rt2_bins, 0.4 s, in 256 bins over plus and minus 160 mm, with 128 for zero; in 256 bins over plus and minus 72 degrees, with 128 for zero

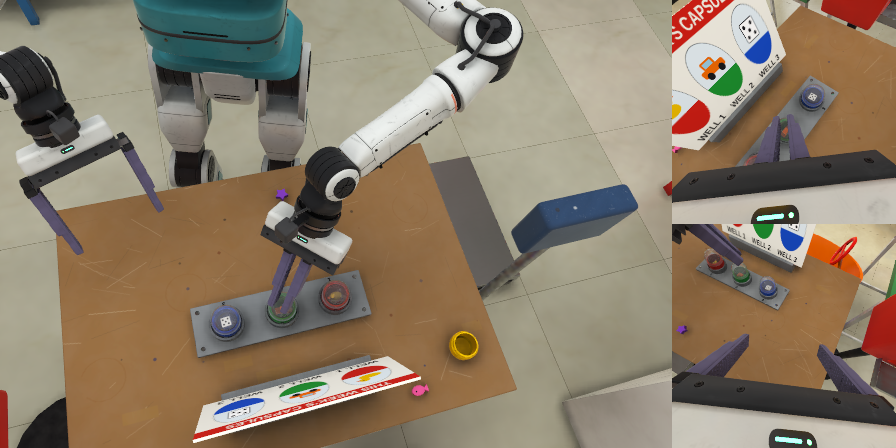R 506 -93 141, 43 34 -84, 62 -79 0, 128. L 599 183 89, 49 -24 -84, -44 -90 0, 13. Base. Camera 835 212 925, -42 6 -91, -5 99 9

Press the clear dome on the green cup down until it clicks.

0 128 128 128 128 128 128 0 127 128 119 128 128 128 229 128 128 128
